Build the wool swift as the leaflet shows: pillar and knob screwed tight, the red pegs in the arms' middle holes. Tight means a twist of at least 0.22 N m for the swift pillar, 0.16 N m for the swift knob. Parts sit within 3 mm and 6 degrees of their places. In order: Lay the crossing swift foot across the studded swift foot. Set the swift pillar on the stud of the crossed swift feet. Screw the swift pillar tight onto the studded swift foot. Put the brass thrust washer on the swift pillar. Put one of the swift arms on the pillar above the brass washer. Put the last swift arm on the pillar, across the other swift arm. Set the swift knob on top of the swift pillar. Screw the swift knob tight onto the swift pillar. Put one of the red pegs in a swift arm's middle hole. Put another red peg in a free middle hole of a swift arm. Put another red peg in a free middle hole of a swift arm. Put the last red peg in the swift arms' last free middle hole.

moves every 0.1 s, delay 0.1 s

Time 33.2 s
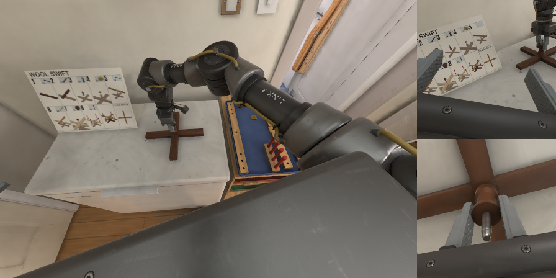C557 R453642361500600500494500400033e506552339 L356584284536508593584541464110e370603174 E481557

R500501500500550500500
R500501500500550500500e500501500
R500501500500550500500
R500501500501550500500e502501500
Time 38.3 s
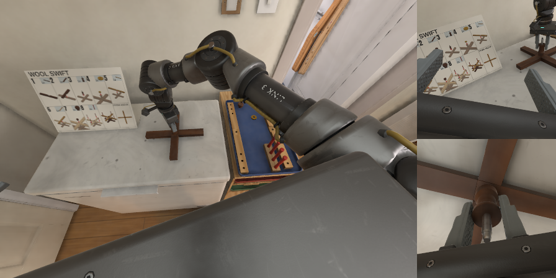C557 R454642361500600500455500589033e505547338 L356584284536508593584541464110e370602174 E481557

R500501500500556500496
R501501500500556500500
R501501500501556500500e501503500
R501501500501556500500e500498500
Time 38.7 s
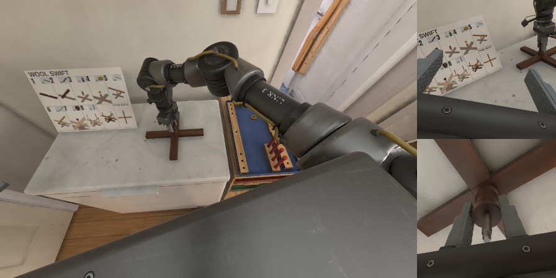C557 R454642361501600500536500593033e506552339 L356584284536508593584541464110e370602174 E481557

R500501499500556500500e499499499
R500501499500555500500e499501499
R500501499500555500500e500502499
R500501500500556500500e500501499
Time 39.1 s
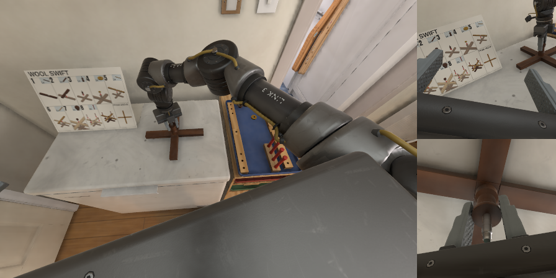C557 R454642361501600500593499536033e506551339 L356584284536508593584541464110e370602174 E481557

R500501500500555500500e500500499
R500501499501556500500e501500500
R500501499501556500500e500501500
R499501499500555500500e498502499
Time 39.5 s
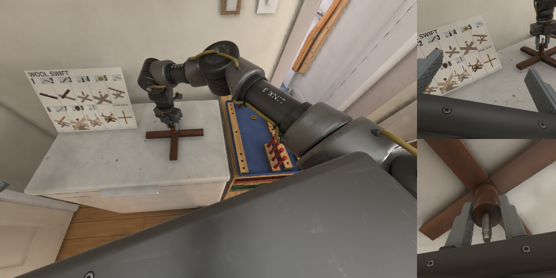C557 R454642361500600501590500456033e506552339 L356584284536508593584541464110e370603174 E481557

R499501500499556500500e498502498
R499501499500556500500e500502499
R499501499500556500500e499501500
R499501500500556500500e498498499
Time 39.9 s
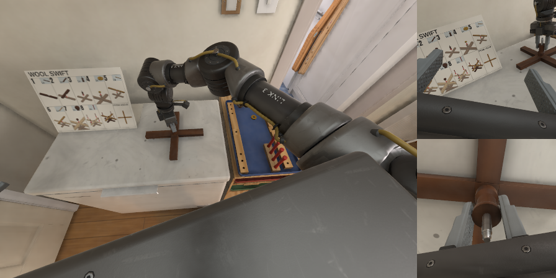C557 R454642361501600500528500404033e506553339 L356584284536508593584541464110e370602174 E481557

R499501500500555500500e498498499
R499501500501556500500e501501499
R499501500501556500500e500502500
R499501500500555501500e502500501
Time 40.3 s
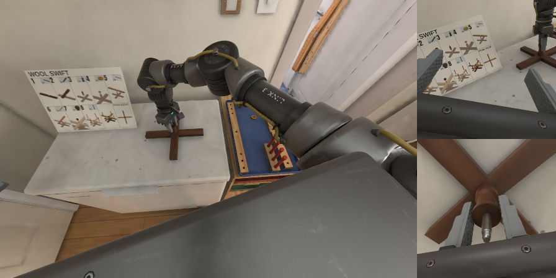C557 R454642361501600500449500414033e506552339 L356584284536508593584541464110e370602174 E481557

R499501500500556501500
R499501500500552500500
R500501500500533500500
hold
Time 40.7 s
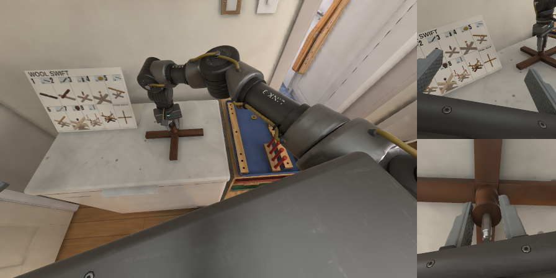C557 R454642361500600500403500474033e506554339 L356584284536508593584541464110e370602174 E481557

R500501500500502500500
hold
hold
R500500500500474500515e500492500
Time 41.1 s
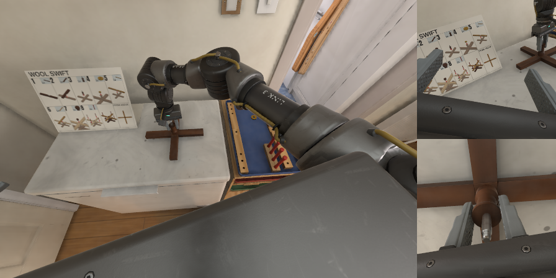C557 R454642361500600500402500479033e507555339 L356584284536508593584541464110e370602174 E481557

R500501500500450500508
R500501500500440500500
R500501500500439500500
R500499501500440500500e496484498
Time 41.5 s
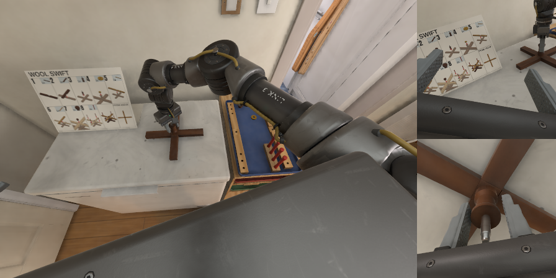C557 R454643361500600500439500421041e506552339 L356584284536508593584541464110e370602174 E481557

R500499500500441499500 Le500500500
R500499501500440500500
R501500499500441500500e499496499
R500498501500440500500e500498500 Le500499500
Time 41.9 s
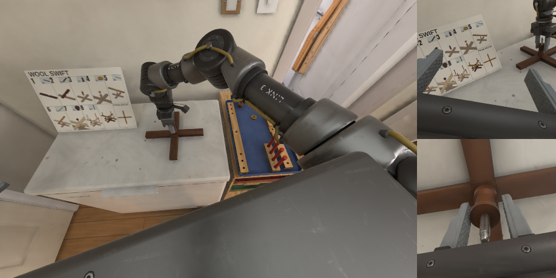C557 R454642361500600500523500403041e505546338 L356584284536508593584541464110e370603174 E481557

R501501500500440500500e501501501
R501501500500440500500e501502501
R500498501500441500500e500499500 Le500500500
R500501499500441499500e497499499
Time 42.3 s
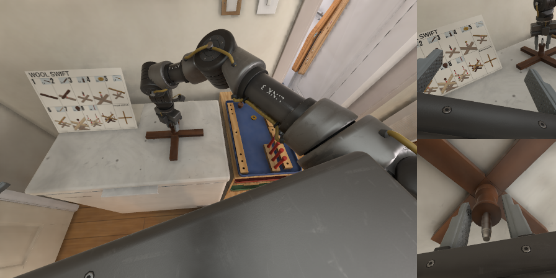C557 R454643361500600500591500457041e505547338 L356585284536508593584541464110e370603174 E481557

R500500500500441500500e500499500
R500499500500440500500e501499502
R501500500500440500500e502501501
R501500500500440500500e501499500
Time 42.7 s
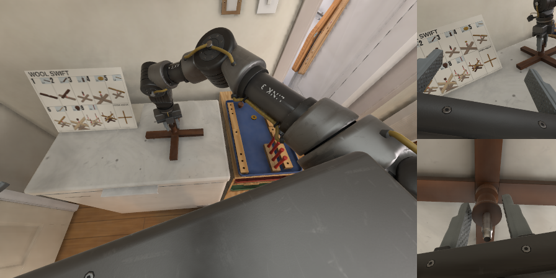C557 R454642361501600501590499543041e505546338 L356584284536508593584541464110e370602174 E481557

R500500500500440500500e500498499
R500500500500440500500e499500499 Le500501500
R500501499499440499500e499502501
R500499500500440500500e500501500 Le498502500
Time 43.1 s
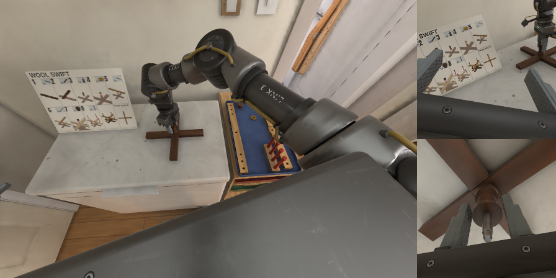C557 R454643361500600501523499597041e505545338 L356585284536508593584541464110e370602174 E481557

R500499501500440500500e501500500
R501500501500440500500e500499501
R501501499499440500500
R500499500500440500500
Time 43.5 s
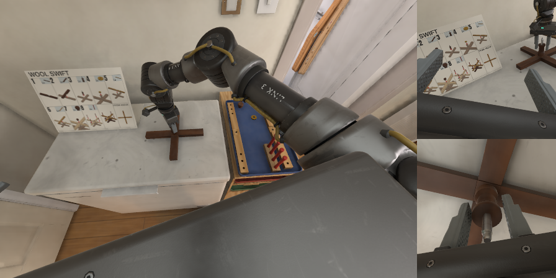C557 R454643361500600501439500579041e505546338 L356585284536508593584541464110e370603174 E481557

R500500500500444500500
R500500500500466500500e499495499
R500500500500488500500
R501500500
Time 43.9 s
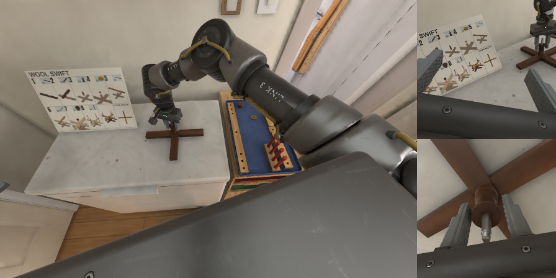C557 R454642361500600500403500526041e504541337 L356584284536508593584541464110e370602174 E481557

hold
R500500500500504500489
R500500500500523500500
R500500500500544500500
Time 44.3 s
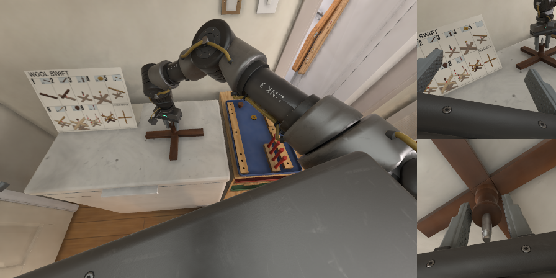C557 R454642361500600500405500532040e504541337 L356584284536508593584541464110e370602174 E481557

R500500500500553500500
R500500500500555500500
R501500500500556500495
R500500500500556500500
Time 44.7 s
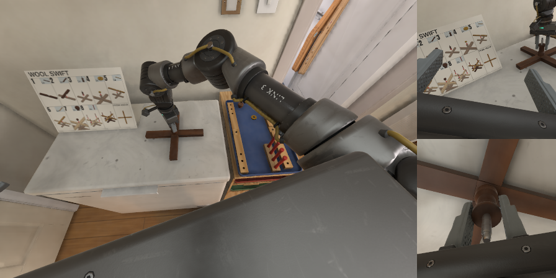C557 R453642361500600500455500589033e505546338 L356584284536508593584541464110e370602174 E481557

R500500500500556500500
R500500500501555500500
R500500500501555500500e501507500
R500500500500556500500e500501500
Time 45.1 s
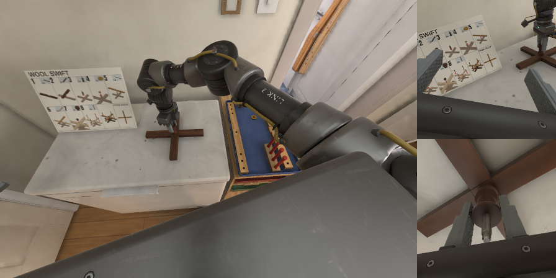C557 R454642361501600501536499593033e506552338 L356584284536508593584541464110e370602174 E481557

R500500500500556500500e501499500 Le501499500
R500500499501556500500e501501499
R500500500501555500500e499501499
R501500500500555500500e499501500
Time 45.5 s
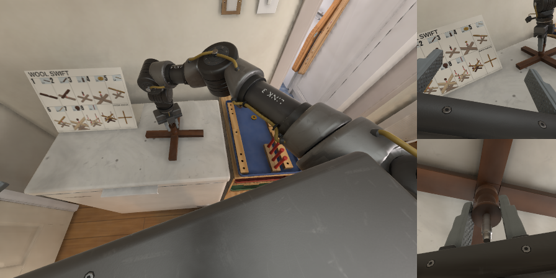C557 R454643361501600500593499536033e506553338 L356584284536508593584541464110e370602174 E481557

R501500500500555500500e499500501
R500500500500555500500e500500500
R500500500500556500500e500500499
R500500499501555500500e500500500
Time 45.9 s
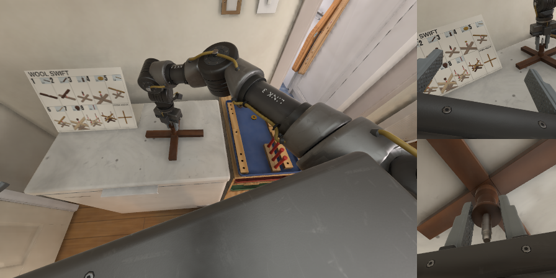C557 R454643361500600500590500456033e506553339 L356584284536508593584541464110e370602174 E481557

R500500499501556500500e501498500
R500500500500556500500e499500500
R500500500500556500500e500502499
R500500500500555500500e499501500
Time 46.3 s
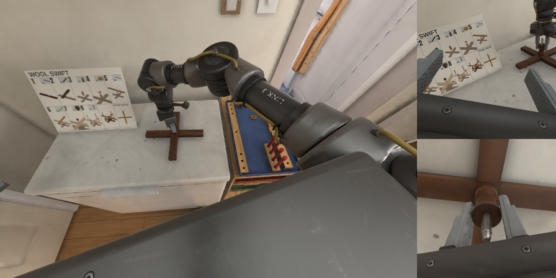C557 R454642361501600500528500404033e506552339 L356584284536508593584541464110e370602174 E481557

R500500500500555500500e500499499
R500500500500556500500e499499500
R500500500501556500500e501499500
R500500501501555500500e501502500
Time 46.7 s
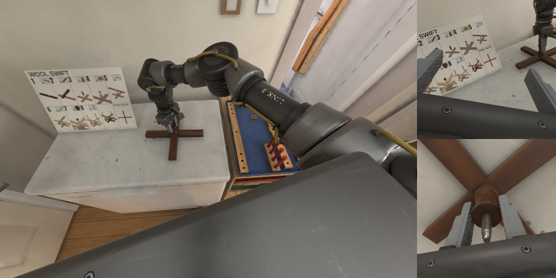C557 R454643361500600500449500414033e506553339 L356584284536508593584541464110e370602174 E481557

R500500501501556500500
R500500501500552500500
R500500500500533500500
hold
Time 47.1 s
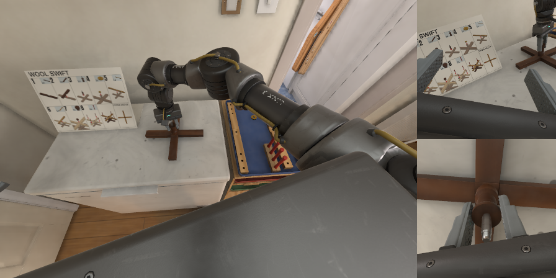C557 R454643361500600500404500474033e506555339 L356584284536508593584541464110e370602174 E481557

hold
hold
R500500500500475500514e500492500
R500500500500450500508
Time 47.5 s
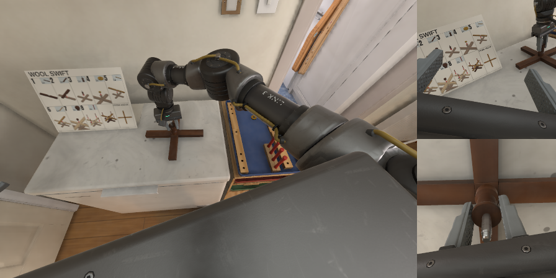C557 R454643361500600500403500474033e506556339 L356584284536508593584541464110e370602174 E481557

R500500500500440500500
R500500500499441500500
R500500500500440499500e495485497
R501499500500440500500
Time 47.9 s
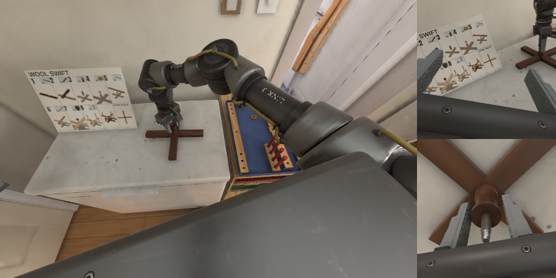C557 R453643361500600500457500410041e506551339 L356584284536508593584541464110e370602174 E481557

R501499500500440500500
R501500500500440500500e499495500
R500500500500440500500e499499500
R500501500500441500500e500500500
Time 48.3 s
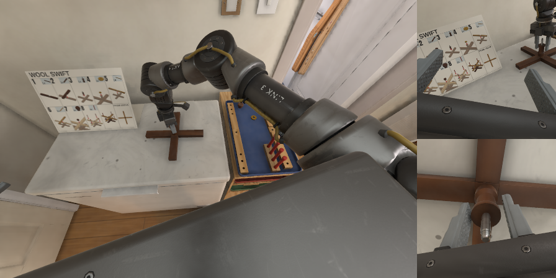C557 R454643361500600500545500411041e505547338 L356585284536508593584541464110e370603174 E481557

R500500500500441500500e499499500
R500499500500440499500e499500499 Le499503501
R500499500500440499500e498501499
R500500500500440500500e501500501
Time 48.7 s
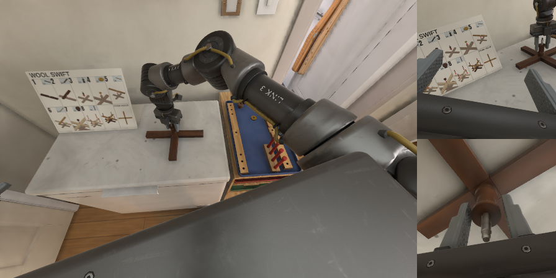C557 R454643361501600500597499477041e504546338 L356585284536508593584541464110e370602174 E481557

R500499501500440500500e501498500
R501500500500440500500e501498500
R501500500499439500500e500499500
R501500500499440500500e501501501
